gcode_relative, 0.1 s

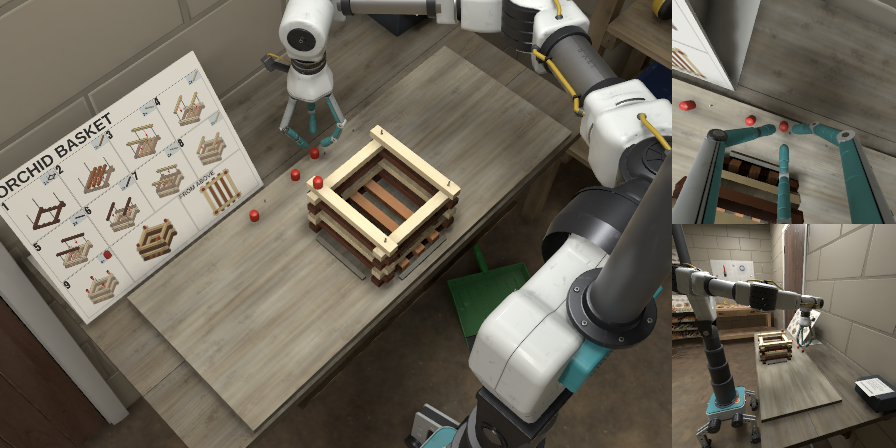R 621 -182 75, -1 0 -100, -17 -99 0, 29, tips 0 -21 200, 18 11 200, -18 10 200. Base. Camera -75 430 1264, 38 -36 -85, -70 -71 -1

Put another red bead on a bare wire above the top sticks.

G91 G1 X0.2 Y0.6 Z-1.6 A0.0 B0.0 C0.0 S28.8
